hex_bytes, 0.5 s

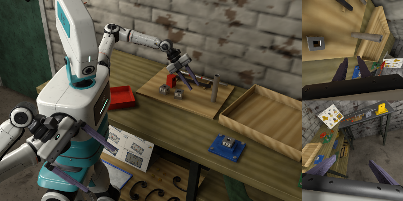R -143 691 655, 75 65 -13, -50 44 -75, 128. L 246 882 1437, 59 73 -35, 77 -64 -2, 36. Base. Camera 1025, 1 56 83, 100 -2 0

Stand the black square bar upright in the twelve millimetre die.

800800800800800800000BAE77A7737F37F333CB83800800800
